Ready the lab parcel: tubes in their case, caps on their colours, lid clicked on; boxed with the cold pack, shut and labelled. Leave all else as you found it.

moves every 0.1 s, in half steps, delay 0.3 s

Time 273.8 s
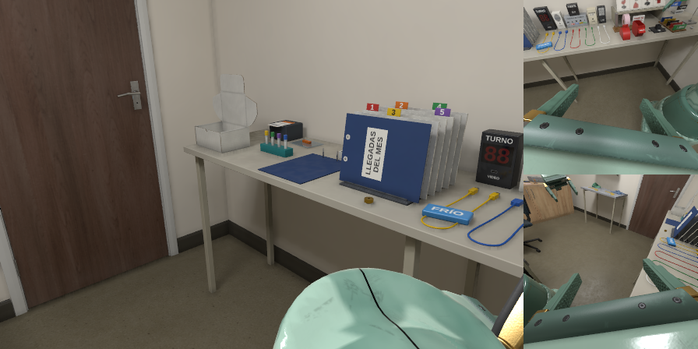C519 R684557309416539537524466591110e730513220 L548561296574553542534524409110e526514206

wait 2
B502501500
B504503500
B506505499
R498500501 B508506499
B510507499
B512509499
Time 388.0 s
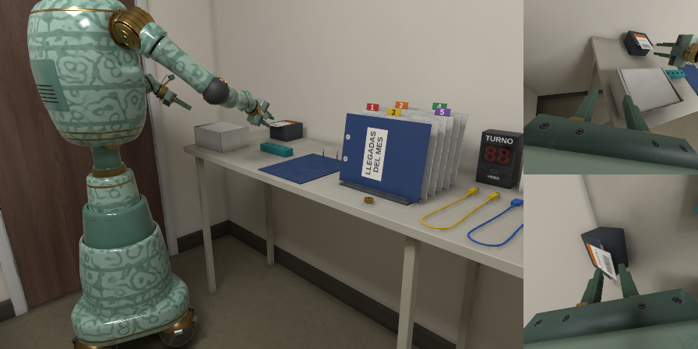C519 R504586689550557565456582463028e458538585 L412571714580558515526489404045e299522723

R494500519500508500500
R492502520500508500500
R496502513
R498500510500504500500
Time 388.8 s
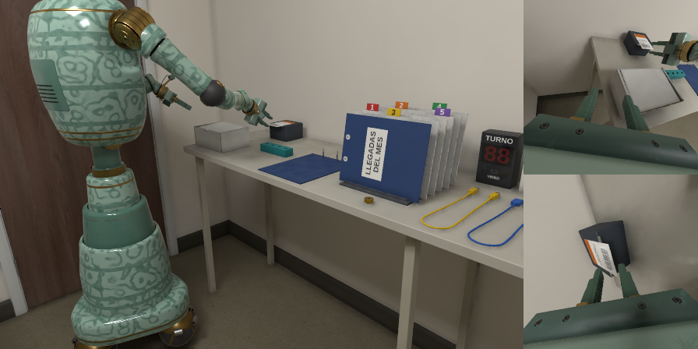C519 R503587695554557562453582466028e455540592 L412571714580558515526489404045e299522723

hold
R504502503
R507506505
R513512511
R516518514500498500500
R520522517
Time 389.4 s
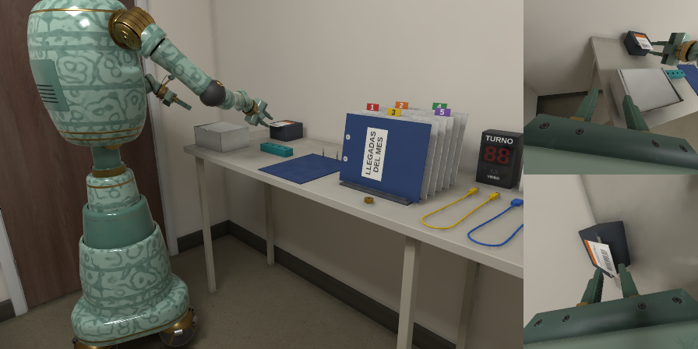C519 R503588695555557562453582466028e454540593 L412571714580558515526489404045e299522723

R521522518
R516518519
R512512514
R509508509
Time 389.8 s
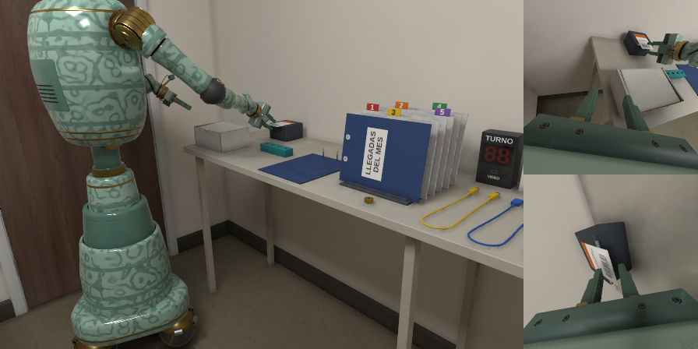C519 R507591698554557562453582466028e454539598 L412571714580558515526489404045e299522723

R505504504500500500472
R504506503
L501500502
hold
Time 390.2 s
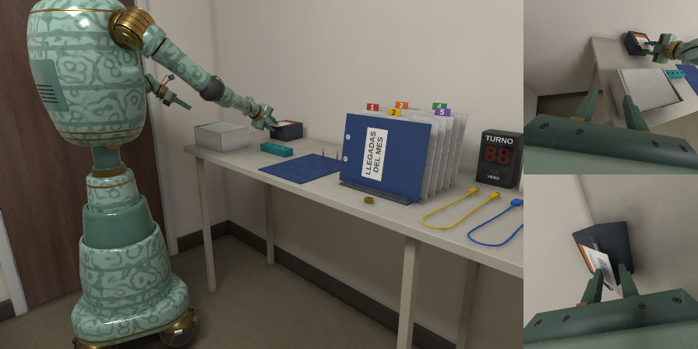C519 R509594701554557562454582466028e452537605 L411571714580558515526489404045e299522723

hold
R499524498497502506500
hold
R499520498
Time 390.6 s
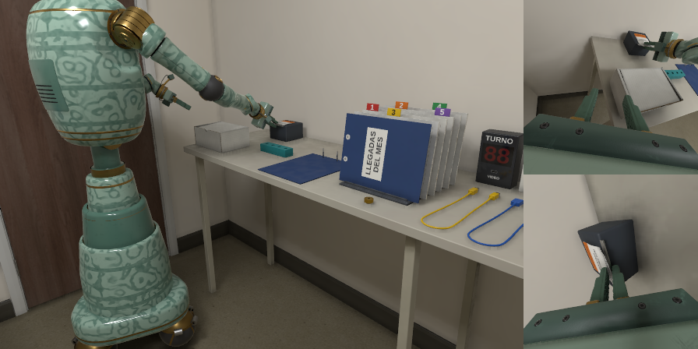C519 R510592702555554563456584467008e453537605 L411571714580558515526489404045e299522723

R502516499
R504504503
R507490505
R512470510
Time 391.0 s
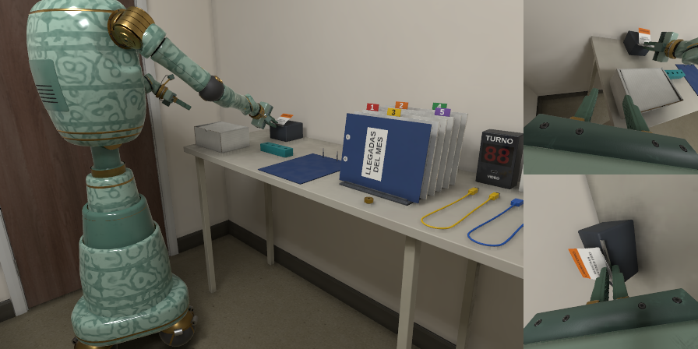C519 R510592702556554563457584466008e452537605 L411571714580558515526489404045e299522723

R517450511
R517436511
R512426510
R505414506
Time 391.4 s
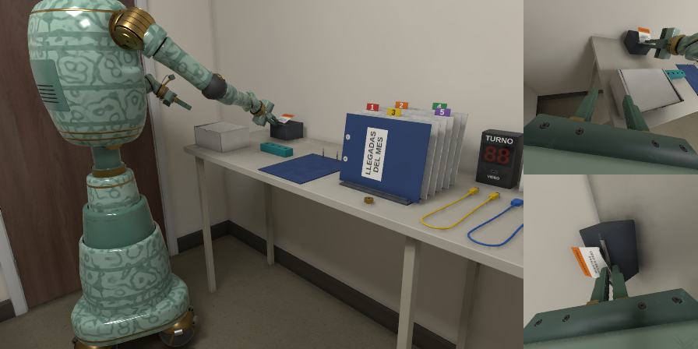C519 R512589703554557562455582464007e454536605 L412571715580558515526489404045e299522723

R502416504
R491418500
R477424494504500500500
R456464485499500503500
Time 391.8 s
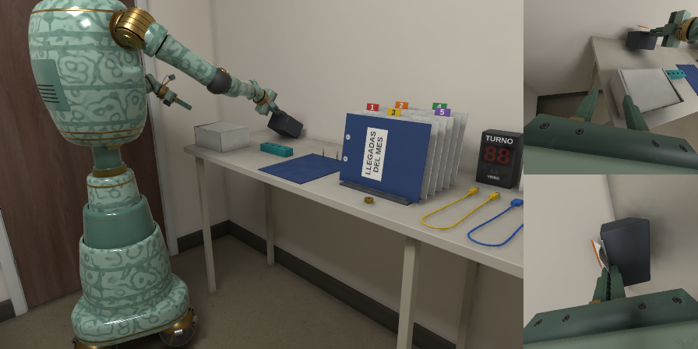C519 R515577705554558561454581464003e458531605 L412571715580558515526489404045e299521724

R436476481497498504500
R411476472495498503500
R394474465495498503500
R386480463496498502500e493522461
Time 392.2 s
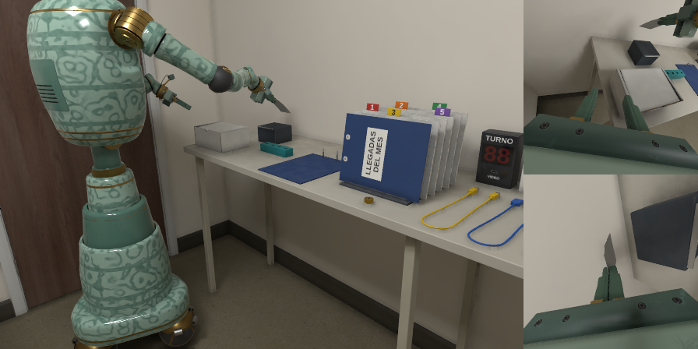C519 R510565704554557562453581465000e461529600 L411571714580558515526489404045e299521723

R386488463496498502500e487524466
R386496463498498501500
R385502465500498500500
R382510464502498499500
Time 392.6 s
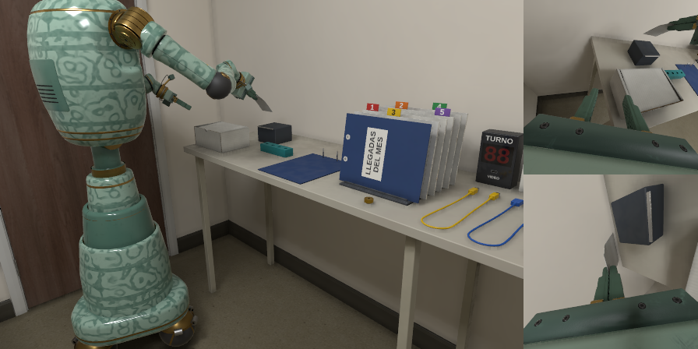C519 R486559696552560561452580462000e460534591 L411571714580558515526489404045e299522723

R387514464503498496500
R399520467503498496500
R414520473504498498500
R435518480502498499500
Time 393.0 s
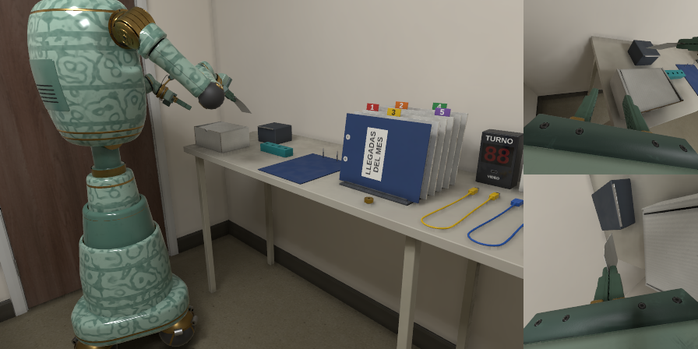C519 R463559688551559563453580463000e454541586 L411571715580558515526489404045e299521723

R461512486501498497500
R483508493
hold
hold
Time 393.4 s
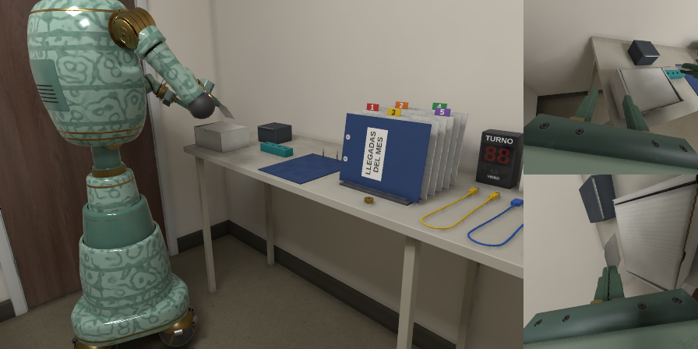C519 R448562683551557564455582464000e446549582 L411571715580558515526489404045e299521723

R498500501
hold
hold
hold
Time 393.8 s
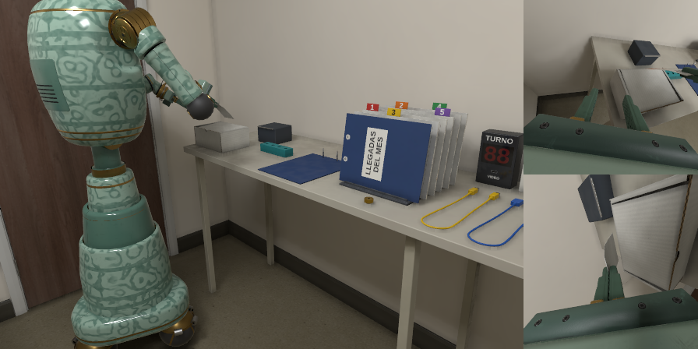C519 R446563683551556565456582464000e445550582 L412571715580558515526489404045e299521723

R500506500
R499514503500502500500
R499524503
R496532502500502500500
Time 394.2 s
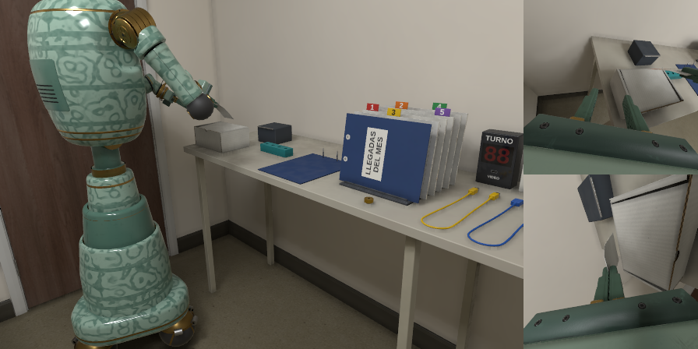C519 R446563683551556565456582464000e445550582 L412571715580558515526489404045e299521723

R495536498e498504496
R491540496500502500500e497504495
R490538494
R486534491
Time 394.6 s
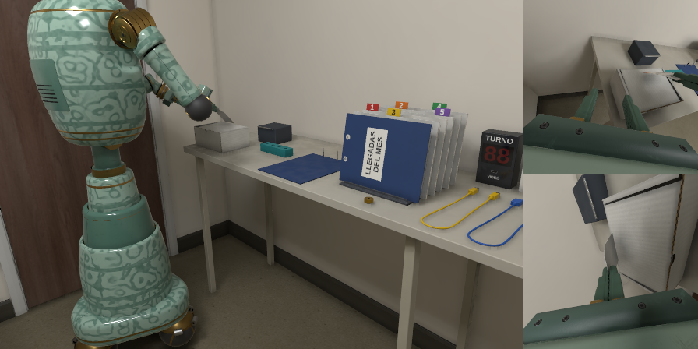C519 R445569683552557564455582464000e443550582 L412571715580558515526489404045e299521723

R487534489
R490532489
R492528493
R493522495
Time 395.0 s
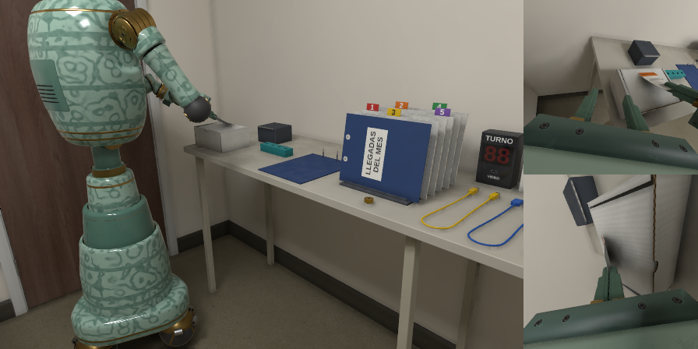C519 R443577682553557564455582464000e442552581 L411571715580558515526489404045e299522724

R494514497
R496510497500500500510
R499504498500500500509
hold
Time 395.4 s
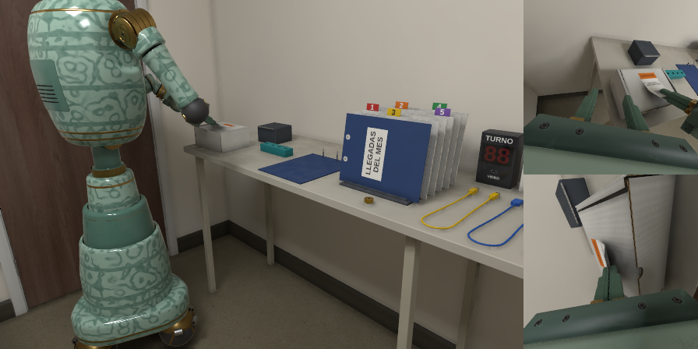C519 R441583681553557564455582464000e441553579 L412571715580558515526489404045e299522723

hold
hold
R498496496499500503500
R495494494497500504500
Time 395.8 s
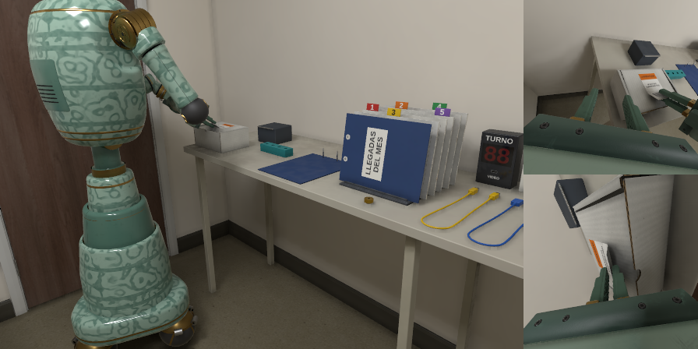C519 R441584681553557564455582464009e440553579 L412571715580558515526489404045e299522723

R490490489496500505500
R488486486495500507500
R487484484494500510500
R488484486492500511500
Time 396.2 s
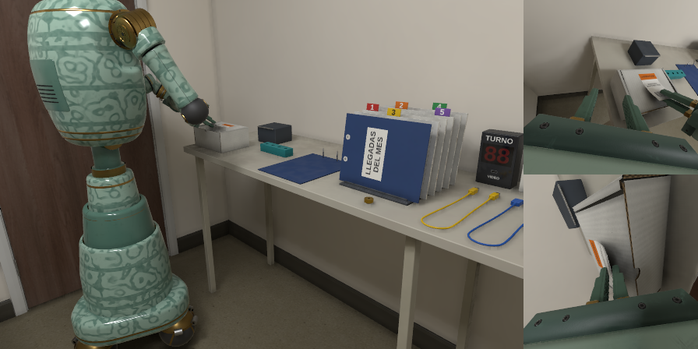C519 R440583680552558563453581463009e440553578 L412571715580558515526489404045e299522723

R490488489
R492492493496500505500
hold
hold
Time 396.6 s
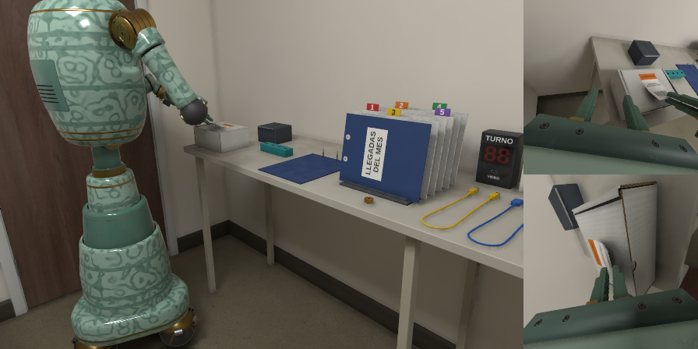C519 R438580677547565560448575460009e440553577 L412571715580558515526489404045e299522723

R502500499
hold
hold
hold
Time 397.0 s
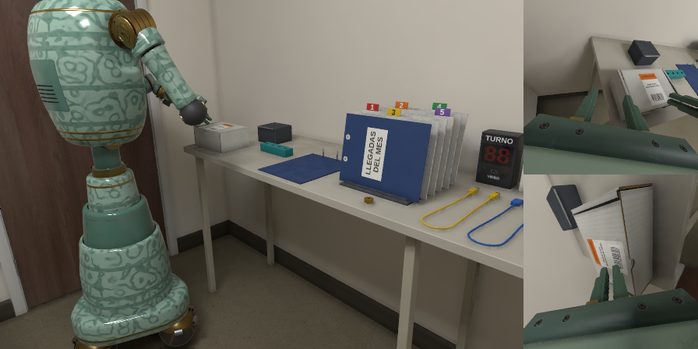C519 R437579676546566559447574458009e439553577 L412571715580558515526489404045e299522723

R505500504503504510500
R510502511505508522540
R519504519505514540540e514492510
R527504526508520554526e521488514
R530504532511524564500
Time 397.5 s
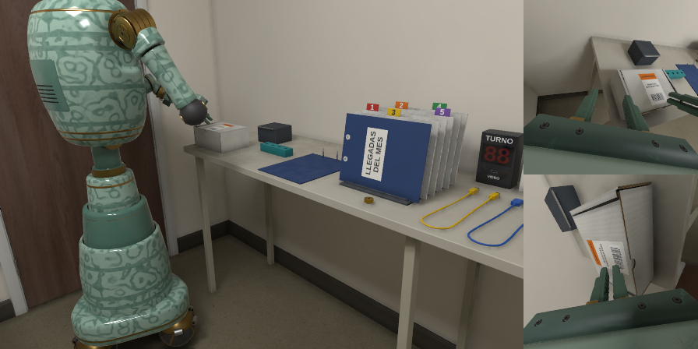C519 R438580677544568559443572461013e439553577 L411571715580558515526489404045e299522723

R531502533511524569500
R531500533511524569500
R528500533512522562500
R522506525509518547500
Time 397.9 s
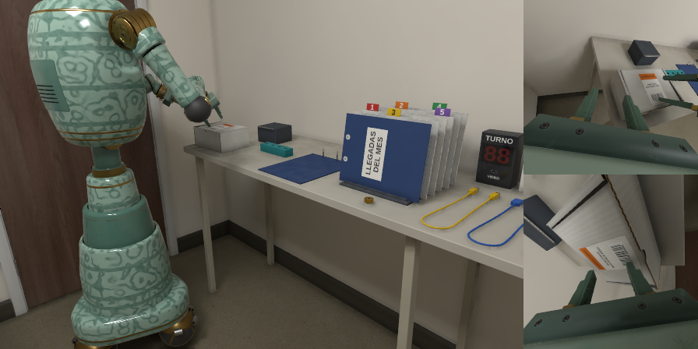C519 R444581683522578558413543475055e443551580 L412571715580558515526489404045e299522724

R515514515505512531500
R505520506503504514500
R501524502
R499520498500500500500
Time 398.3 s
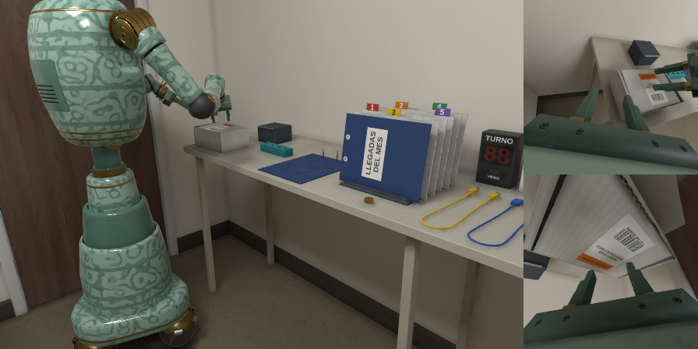C519 R449582689499579562401506490055e446549583 L412571715580558515526489404045e299522724

R499512498
hold
hold
hold
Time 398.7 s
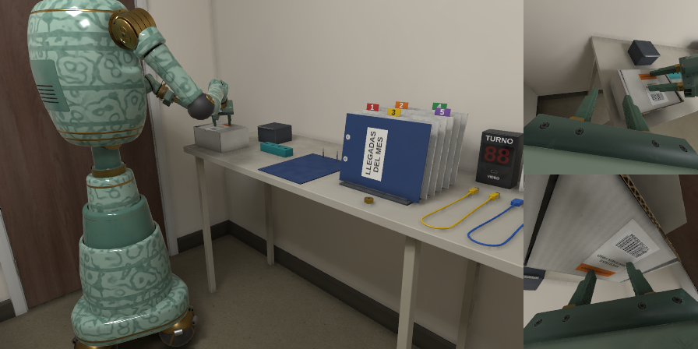C519 R450586690496578563400502491055e445550583 L411571715580558515526489404045e299522724

R499508498
R499510498
hold
hold
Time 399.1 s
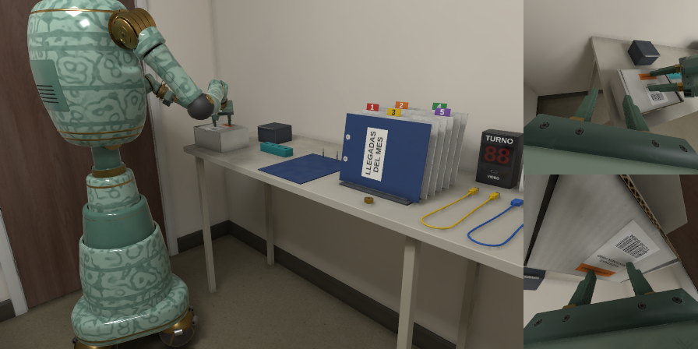C519 R450586689496578563400503491055e445550583 L411571715580558515526489404045e299522724

R499498498
R496488497
R486484490
R475492482
R478514484
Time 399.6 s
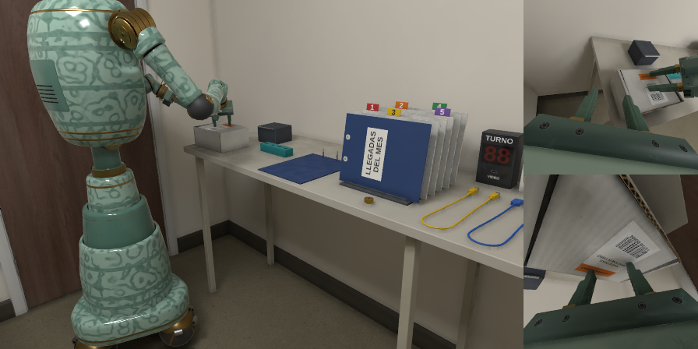C519 R450586689497577563400503491055e445550583 L411571714580558515526489404045e299522724

R490528494
R498522501
R500514500
R500500500
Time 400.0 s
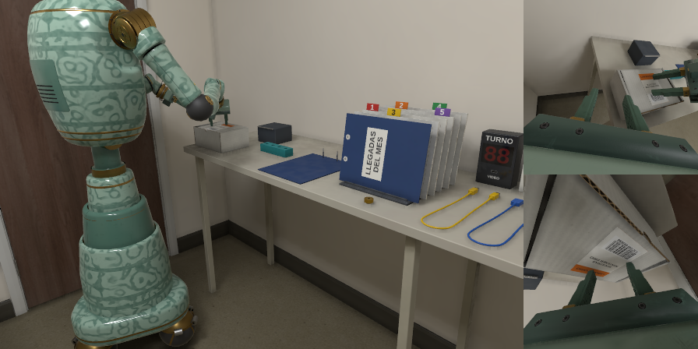C519 R446585687496578563400502491055e444550580 L411571714580558515526489404045e299522724

R497488499
R486484490
R474490480
R478512484
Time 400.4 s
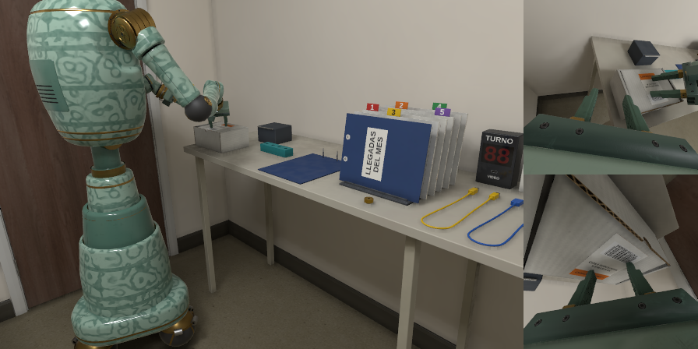C519 R446586687497578563400503491055e444551580 L411571715580558515526489404045e299522723

R491530496
R498524501
hold
R499510498
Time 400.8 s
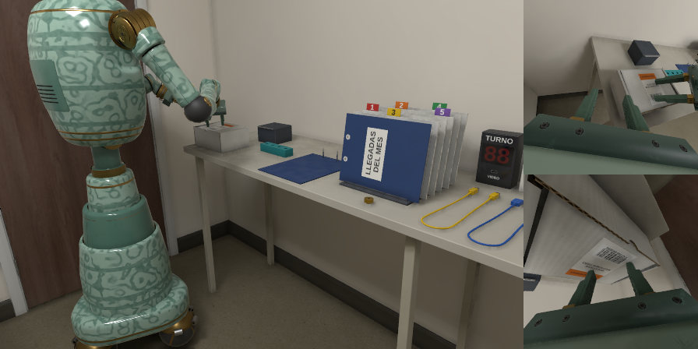C519 R442585684496578563400502491055e443551577 L411571714580558515526489404045e299522724

R499502498
R499492498
R499480498
R500476500
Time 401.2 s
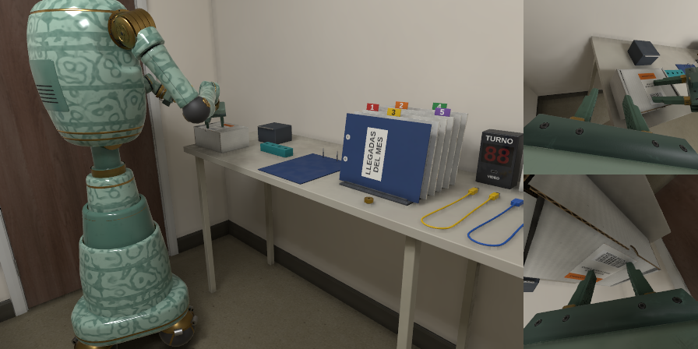C519 R442587684497577564400503491055e442552577 L411571714580558515526489404045e299522723

R500482500
R500488500
R500494500
hold
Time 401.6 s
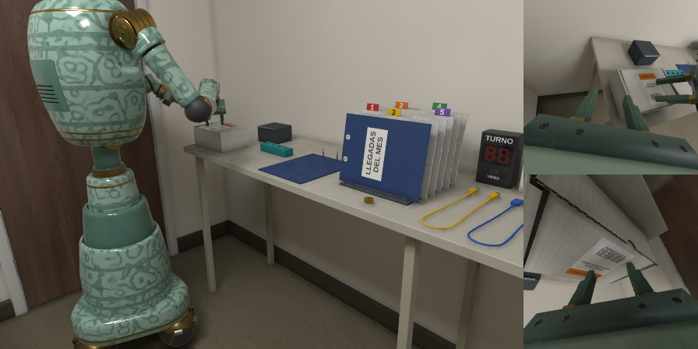C519 R442584684496578563400502491055e444551578 L412571714580558515526489404045e299522724

hold
R504498500500498509500
R513494500501496520500
R527490500502496538500e525482500
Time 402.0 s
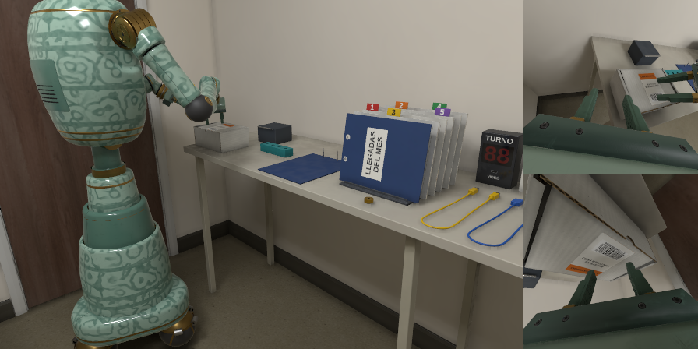C519 R442582684496578563400502491055e444550578 L412571715580558515526489404045e299522724

R536484499503496553460e528478506
R550480501509500565460e526478511
R562476502514506574460e521484518
R568476505518516574485e508494523
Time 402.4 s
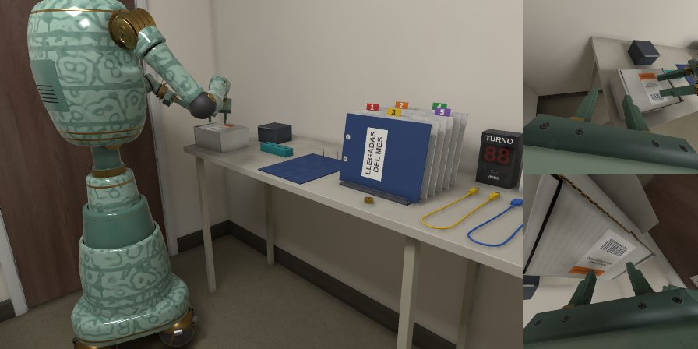C519 R446581684479575563402482489055e447548578 L411571715580558515526489404045e299522724

R573478507519526567500
R578488507514540558500
R581500508509552552500
R582516507500564543500
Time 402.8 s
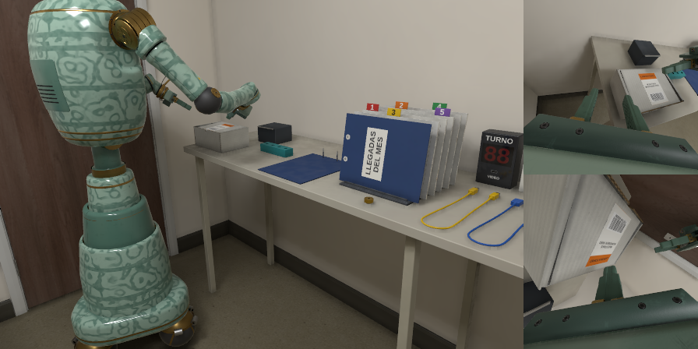C519 R460577685451549572423437491000e451545581 L412571715580558515526489404045e299522724

R579528509489568535500
R571538506477568530500
R563546503469566527500
R547550500464558526500
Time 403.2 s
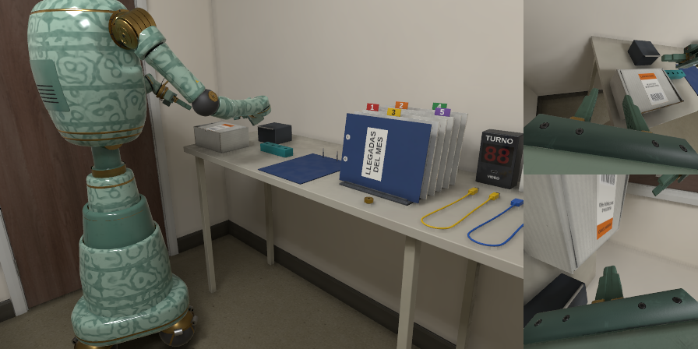C519 R477578687469531590451414513000e449547583 L412571715580558515526489404045e299522724

R536548499462552527500
R525544500466544525500
R518538500471536522500e505494527
R511528499477526516500
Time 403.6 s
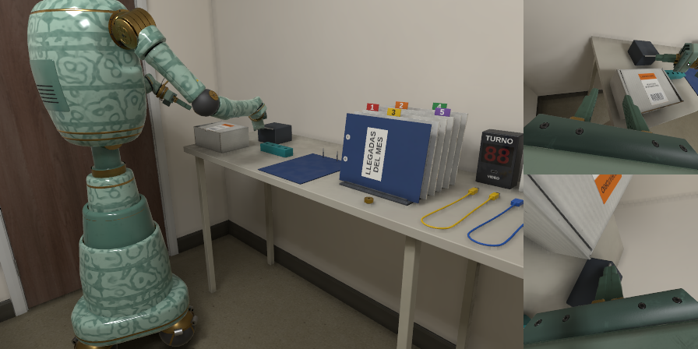C519 R489587687498546589479413545000e450546580 L412571715580558515526489404045e299522724

R505518497484516513500
R501510497490508507500
hold
R500498500
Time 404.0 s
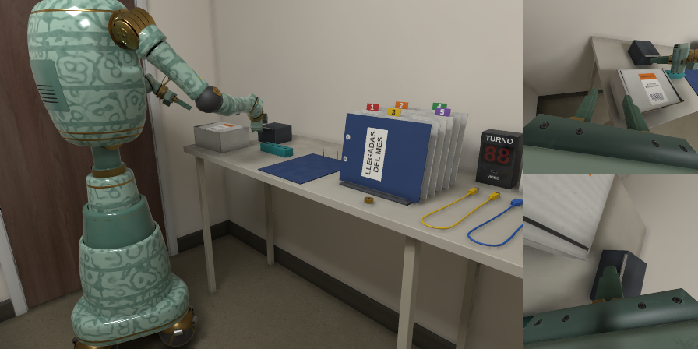C519 R493595688512566574508425566000e452544584 L412571715580558515526489404045e299522723

hold
hold
hold
R502504499
R504508500
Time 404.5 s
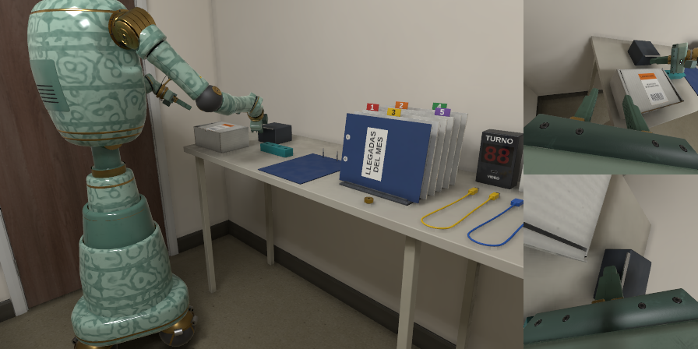C519 R493596687512569572511427568000e452544586 L412571715580558515526489404045e299522723

R508512503502500499500
R513516502
R516516505500502500500
R519514510500506500500
R500500500500500500510
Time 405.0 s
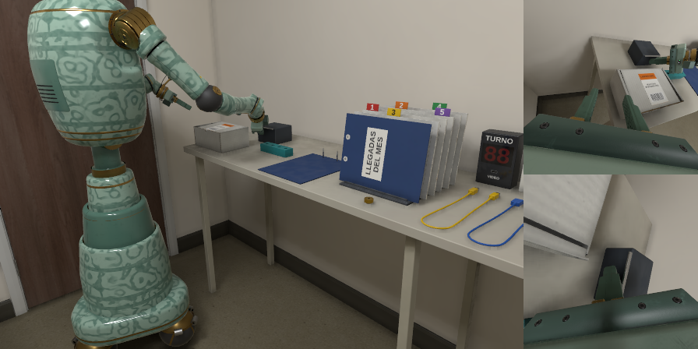C519 R494598688512568572511427567000e452544587 L412571715580558515526489404045e299522724

R498500501500500500505
R501498502
hold
hold
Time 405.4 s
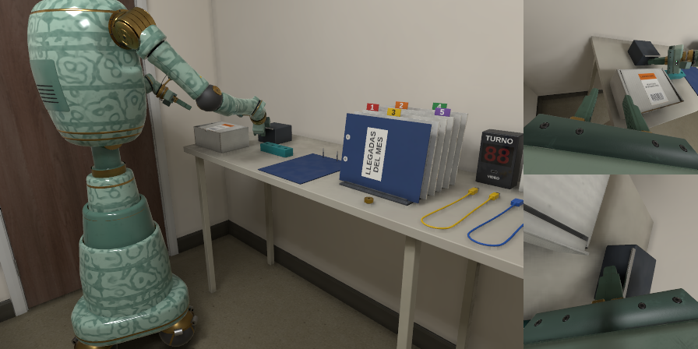C519 R495600688512568572511427567004e452544589 L412571715580558515526489404045e299522723

R499502498498506501500
R498506496494514501500
R496512497490524503500
R496514497490528503500
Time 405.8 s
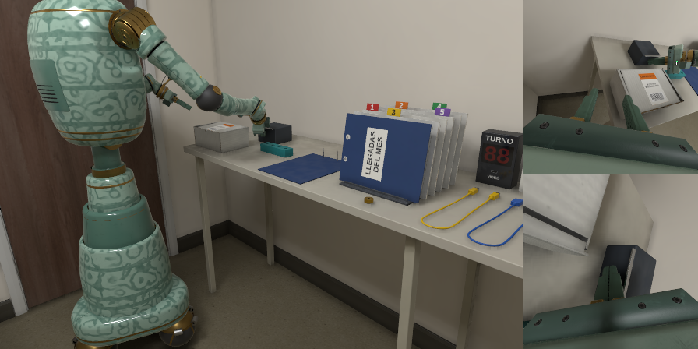C519 R496600688512568572511427567000e452544589 L412571715580558515526489404045e299522724

R499514498492524502500
R503514501494518501500
R505514504
R505510504
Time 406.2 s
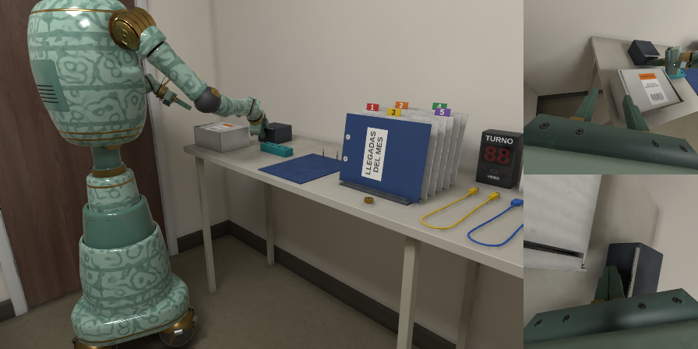C519 R495602688520572567521430569000e449546590 L412571715580558515526489404045e299522724

R503506501
hold
hold
hold
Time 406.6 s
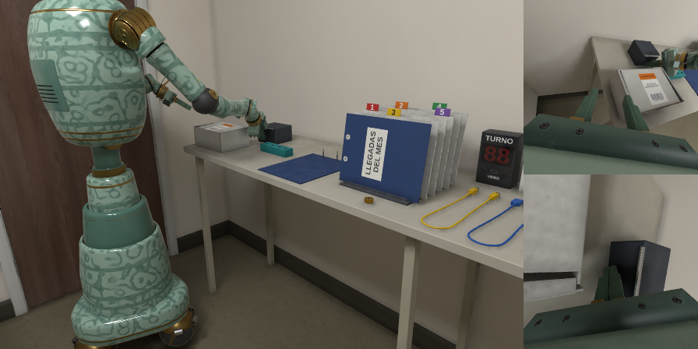C519 R496605688526574562529433568000e447546593 L412571715580558515526489404045e299522724

hold
R502502504
R505502504
R505502506
R509502509
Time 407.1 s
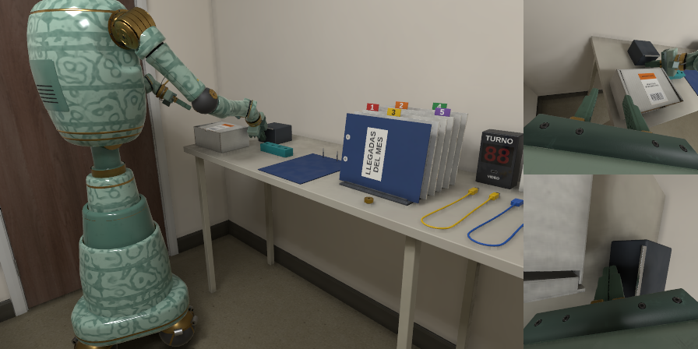C519 R496605688526574562529433568000e447546593 L411571714580558515526489404045e299522723

R513502511
R516502514
R518502518
R518502518
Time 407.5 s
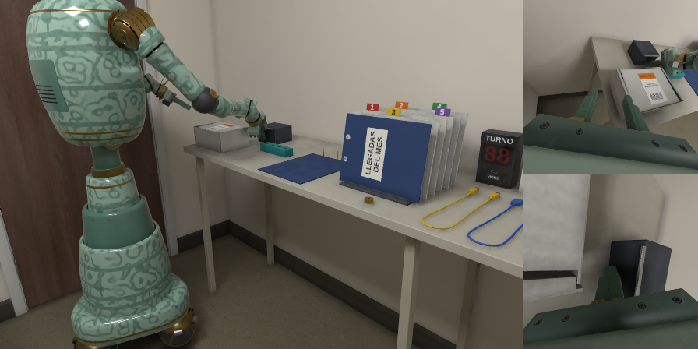C519 R496605688526574562529433569000e448546593 L411571714580558515526489404045e299522723

R520502517
R504504503500500500500
hold
hold
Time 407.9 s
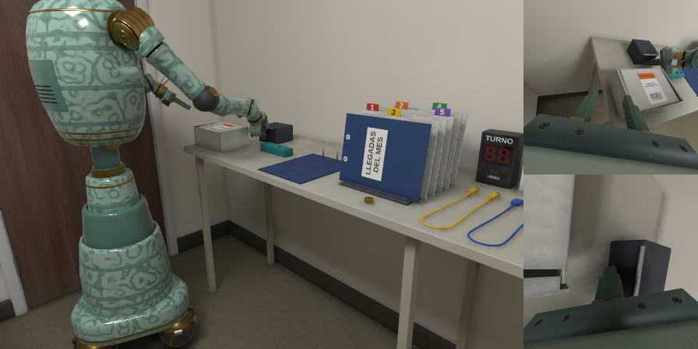C519 R497605689525575562529433569000e448545596 L411571714580558515526489404045e299522723

hold
hold
hold
hold
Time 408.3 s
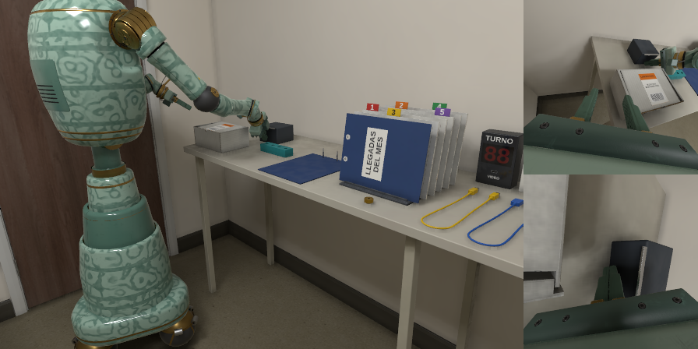C519 R498605690525575561529434569000e448545596 L412571715580558515526489404045e299522724

R501500502502500499500
R502500504
R504500507
R507500510502502499500
R508498511
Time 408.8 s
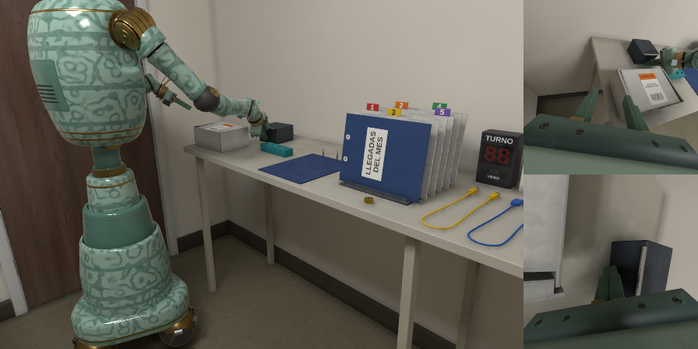C519 R498605690525574562529433569000e448545596 L411571715580558515526489404045e299522724

R512496514
R515494517
R515492517
R517492516
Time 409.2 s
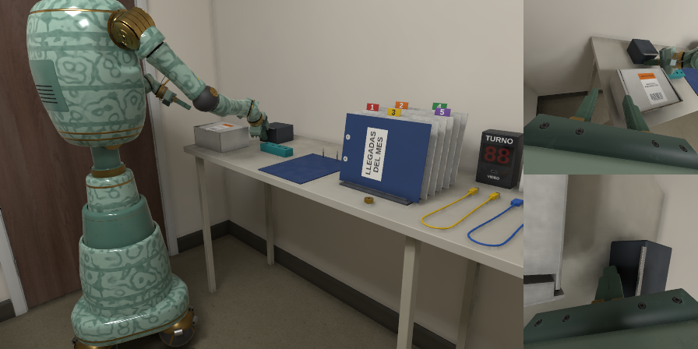C519 R498605690526574562529433568000e448545596 L411571714580558515526489404045e299522723

R517494516501502497500
R518494518
R518496518502504499500
R518496518504506498500
